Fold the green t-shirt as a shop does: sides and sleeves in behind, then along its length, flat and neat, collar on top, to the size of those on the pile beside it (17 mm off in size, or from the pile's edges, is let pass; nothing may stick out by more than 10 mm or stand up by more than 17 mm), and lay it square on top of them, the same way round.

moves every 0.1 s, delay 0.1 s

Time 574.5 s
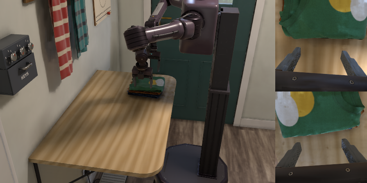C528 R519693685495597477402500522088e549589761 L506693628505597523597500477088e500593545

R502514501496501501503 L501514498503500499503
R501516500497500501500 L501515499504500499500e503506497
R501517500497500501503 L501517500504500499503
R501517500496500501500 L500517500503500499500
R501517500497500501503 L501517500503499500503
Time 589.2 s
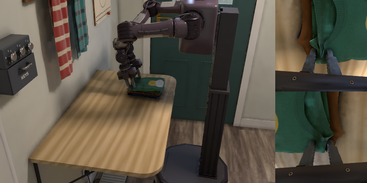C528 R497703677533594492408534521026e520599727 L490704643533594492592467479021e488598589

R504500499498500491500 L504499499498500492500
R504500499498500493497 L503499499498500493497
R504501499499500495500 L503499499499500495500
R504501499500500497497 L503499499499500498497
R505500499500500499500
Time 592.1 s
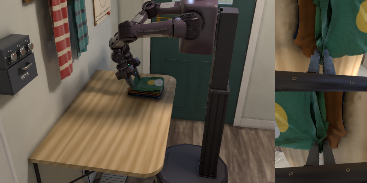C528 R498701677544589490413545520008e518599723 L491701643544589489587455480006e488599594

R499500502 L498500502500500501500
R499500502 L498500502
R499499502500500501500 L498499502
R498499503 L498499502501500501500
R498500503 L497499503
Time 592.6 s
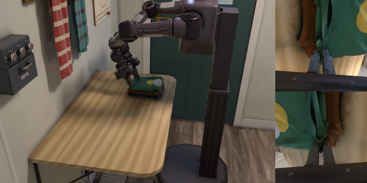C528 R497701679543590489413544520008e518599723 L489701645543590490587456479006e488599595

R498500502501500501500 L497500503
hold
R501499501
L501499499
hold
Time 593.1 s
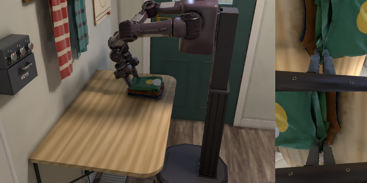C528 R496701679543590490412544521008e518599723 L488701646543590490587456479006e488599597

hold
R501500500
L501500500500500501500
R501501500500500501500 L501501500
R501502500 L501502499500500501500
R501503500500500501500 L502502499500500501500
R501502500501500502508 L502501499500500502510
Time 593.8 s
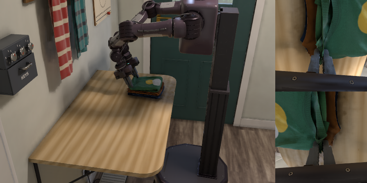C528 R496702679542590490412543520008e518599724 L488702646541591490588457479006e488599596

R502501500501500504500e499496502 L501501500501500503500
R501501500502500506518e502495505 L501500500502500505520
R500501501502500507500 L500500500502500508500
R499501501502500509522 L498500500502500509530
R497500501503500511500 L497500501503500510500
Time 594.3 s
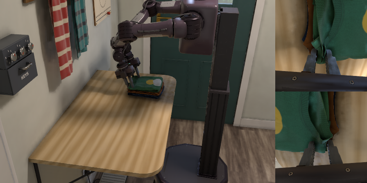C528 R495702680531595492408532522036e520597728 L487702646531595492592468478032e488598591

R496501501503500511510 L496500501503500511514
R496500501503500509500 L495499501502500510500
R495499501502500508506 L496499501502500508506
R495499501501500508500 L496499501502500507500e500495497
R496499501501500507500 L496499501502500506500
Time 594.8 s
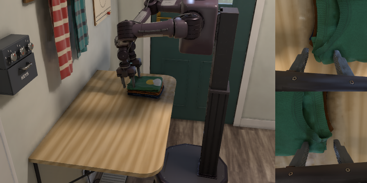C528 R492703680514599496404514523052e522595733 L484703646514599497596486477052e487595587

R497499501502500505500 L496499501502500505500
R498499500501500504500 L498499500501500504500
R499499500501500503500 L499499500500500503500
L500499500500500502500
R501500500500500501500
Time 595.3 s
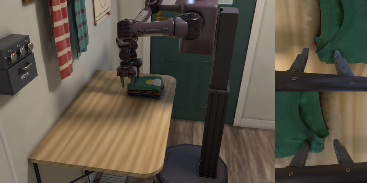C528 R491702681507600498403507523052e523594733 L483702647507600498597493477052e487594586

hold
hold
R500495500501500502500 L501495500501500502500
R499490500501500504500 L500490500501500504500
R500488500501499504500 L500488500501499504500
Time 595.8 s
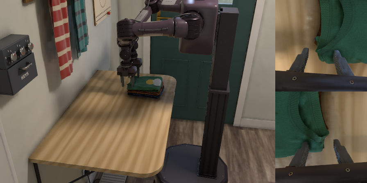C528 R490700681504600499403504523052e523593735 L482700647504600499597496477052e487593584

R501489500501499503500 L501489500501499503500
R501489500501500502500 L501490499501500502500
R501489500500500502494 L500490499500500502494
R502490499500500501500 L502490499
R504491499500500500488 L504490499500500500487
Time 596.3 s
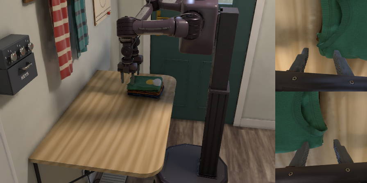C528 R490695681500600500403500522052e524590737 L482695647499600500598500478052e487590582

R507491497 L507490497
R509490497500500500481 L509491496500500500483
R511490496e500492499 L512491495
R513491496500500500494e501493501 L514491494500500500494
R516492495 L515491493
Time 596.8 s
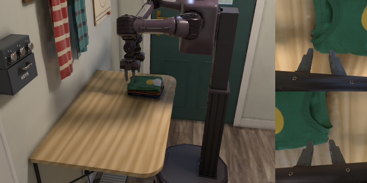C528 R495690679500600500402500522027e525586738 L488690645500600500598500478027e488587579

R517492494500500500493 L517492492500500500493
R518492494 L519493491
R518493494 L518493491
R512496496 L511495495
L504498498
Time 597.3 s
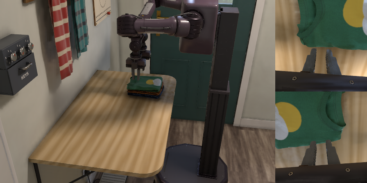C528 R504686677499600500402499522020e527586740 L496686641500600500598500478020e488586575

L501500500
hold
hold
hold
R502499499 Le500496502
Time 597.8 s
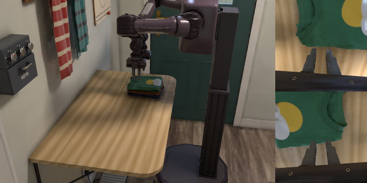C528 R504686677500600500402500522020e527586740 L496686641500600500598500478020e488586575

R502499499 L502499500
hold
hold
hold
R493504498 L495504504
R485508497 L489508508
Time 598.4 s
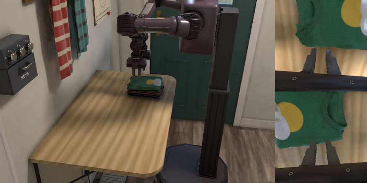C528 R504686676500600500402500522020e526586739 L496686641500600500598500478020e488585576

R483510498 L487510509
R485509498 L488510508
R488509498e493503488 L490509507
R490509498 L493508505
R493508498 L496509503
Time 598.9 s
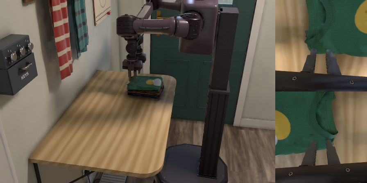C528 R495692675500600500402500522020e523589734 L489692646500600500598500478020e488589581

R497509499 L497509502
R498510500 L499509501
R500510500 L501510500
R501510500 L501511500
R501510500 L501510500
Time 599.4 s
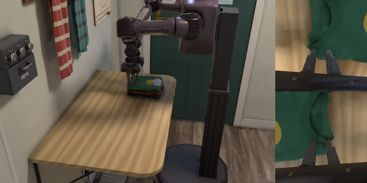C528 R493698675500600500402500522020e522592732 L488698647500600500598500478020e487592583

R501508499 L501508500
R501506500 L501506500
R501505500 L501505499
R501503500 L501503499
R502502500 L501502500
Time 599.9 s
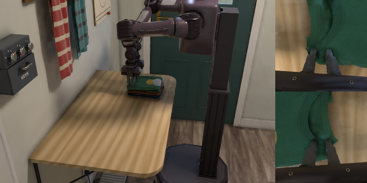C528 R493702675500600499402500522019e522594732 L487702647500600500598500478020e487595583

R502502500
hold
R501500500
R502497500 L501496499
R502493500 L501492499
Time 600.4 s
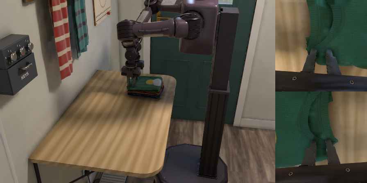C528 R493702675500600499402500522019e522594732 L487702647500600500598500478020e487594583

R501488500 L501488500
R501484500 L501485500
R501485499 L501485500e499489500
R502488499500500500504 L502488500500500500504
R507492499 L508492499
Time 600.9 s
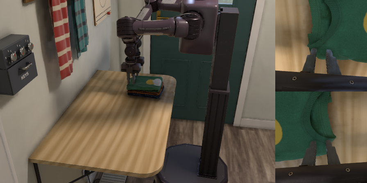C528 R493695675500600499402500522020e522591733 L488695647500600500598500478020e487590582

R515496498500500500508 L515495497500500500508
R525497497e502497504 L525497495e499501499
R534497496501500500512 L535497494500500500504
R541498495 L541498492
R544499495500500500504 L543499491500500500504
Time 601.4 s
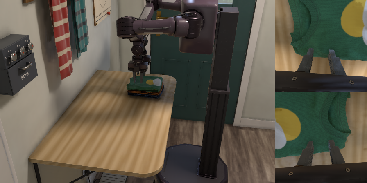C528 R508693673499600500402499522032e524590736 L503693644500600500598500478032e488591581

R540498496 L542498493
R536498496500500499504e501501502 L538498494500500500504e499503508
R529499497e499500500 L529499495
R520500497500500500500 L520500496
R510502498 L511502497
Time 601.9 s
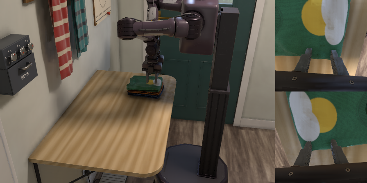C528 R526693672499600500403499522040e525592738 L521693641499600500598501478040e487593584

R504504499 L504504498
R502507499 L502507499
R502510499 L502510500
R502512500 L502512500
R502511500 L502511500
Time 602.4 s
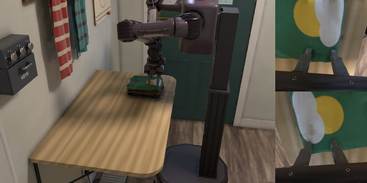C528 R527698672500600500403500522040e525595737 L522697641500600500598500478040e488596585

R502510499 L501510499
R501508499 L501508499
R501505499 L501505500
R501503500 L501504500
R500503500
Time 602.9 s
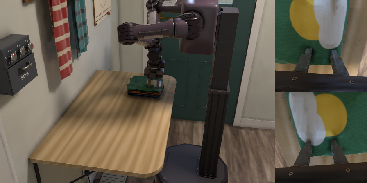C528 R527702671500600500402500522040e525598736 L522702641500600500598500478040e488599585

L501502499
R501501500
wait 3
R501500499
hold
R502501498 L501501498
hold
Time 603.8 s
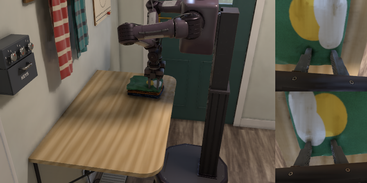C528 R527702671500600500402500522039e525598736 L522702641500600500598500478040e488599585

R502500498500501500500 L502501497500501500500
R503500497
R503501496500501500500 L501501496499501500500
R503501495500502500500 L501501496499502500500
R504500495 L502501496500502500500
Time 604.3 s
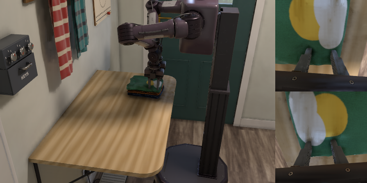C528 R527702671499600500403499524039e524599735 L522702640499600500597501476040e488599585

R504500495500501500500 L502501495500502500500
R504501495500502500500 L501501494
hold
hold
R502500499
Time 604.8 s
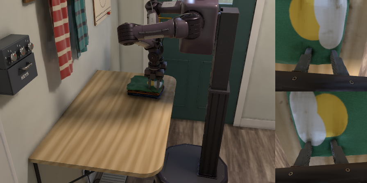C528 R528702669499600500404499526039e523599734 L522702639499600500597501474040e488599584

hold
hold
R502499499 L502498498
R502497499 L502496498
R501495499 L501495499
R501493499 L501494499
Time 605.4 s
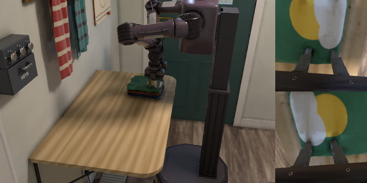C528 R529701669499600500404499526040e523599734 L522700639499600500597501474040e488598583

R501492500 L501492499
R501491500500499500500 L501491500500499500500
R501489500500498500500e500491501 L501490500500498500500
R501488500500497500500e500490500 L501489500500498500500
R501489499e499490502 L501488500500498500500
